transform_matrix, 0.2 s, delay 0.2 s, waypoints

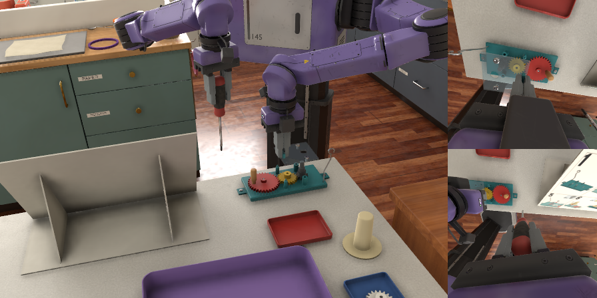R 458 -29 269, 0 -1 -100, 80 -60 1, 30. L 399 111 109, 0 0 -100, 62 -79 0, 6. Base. Camera 1338 429 730, -76 -39 -52, -43 90 -6
right matrix: 0.597 0.802 0.004 0.458 0.802 -0.597 -0.007 -0.029 -0.003 0.008 -1.000 0.269; gripper: 0.030
left matrix: 0.788 0.615 0.003 0.399 0.615 -0.788 0.002 0.111 0.003 0.000 -1.000 0.109; gripper: 0.006
base: 0.000 0.000 0.000

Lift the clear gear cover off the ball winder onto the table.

right matrix: 0.597 0.802 0.005 0.457 0.802 -0.597 -0.007 -0.029 -0.003 0.008 -1.000 0.269; gripper: 0.020
left matrix: 0.797 0.604 0.002 0.423 0.604 -0.797 0.001 0.177 0.002 0.001 -1.000 0.169; gripper: 0.000
